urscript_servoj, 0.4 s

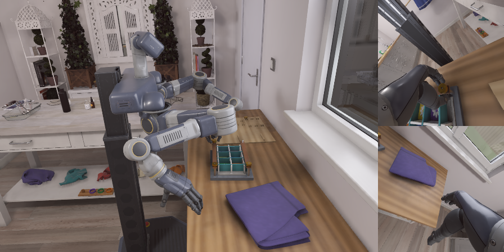R joints 45 101 89 111 -76 -115 -135, 140 -527 202, 0 0 -100, 96 -27 0, 96, tips 15 -12 123, 21 106 124, 4 106 125, -13 107 122, -28 104 102. L joints 24 92 -108 77 129 -94 -124, 389 107 94, -3 -1 -100, 99 13 -3, 32, tips 15 -24 124, 24 -70 126, 6 -71 125, -10 -41 61, -21 -40 55. Torso joints 531. Base. Camera 113 -1178 755, 10 91 -40, 99 -13 -5
servoj([0.7797, 1.7700, 1.5579, 1.9335, -1.3200, -1.9990, -2.3533]) # right
rq_move(0) # right
set_thumb([0.015, -0.012, 0.123]) # right
set_index([0.021, 0.106, 0.124]) # right
set_middle([0.004, 0.106, 0.125]) # right
set_ring([-0.013, 0.107, 0.122]) # right
set_little([-0.028, 0.104, 0.102]) # right
servoj([0.4161, 1.6061, -1.8815, 1.3473, 2.2502, -1.6418, -2.1706]) # left
rq_move(171) # left
set_thumb([0.015, -0.024, 0.124]) # left
set_index([0.024, -0.070, 0.126]) # left
set_middle([0.006, -0.071, 0.125]) # left
set_ring([-0.010, -0.041, 0.061]) # left
set_little([-0.021, -0.040, 0.055]) # left
set_torso([0.531])
set_base([0.000, 0.000, 0.0000])

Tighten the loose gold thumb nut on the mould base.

servoj([0.7792, 1.7753, 1.5502, 1.9315, -1.3259, -2.0033, -2.3495]) # right
servoj([0.7632, 1.6397, -1.8998, 1.6161, 2.3639, -1.1191, -1.5786]) # left
rq_move(170) # left
set_thumb([0.015, -0.023, 0.124]) # left
set_index([0.024, -0.070, 0.125]) # left
set_middle([0.006, -0.070, 0.124]) # left
set_ring([-0.010, -0.041, 0.065]) # left
set_little([-0.021, -0.039, 0.059]) # left
set_torso([0.528])
set_base([0.000, 0.000, 0.0002])
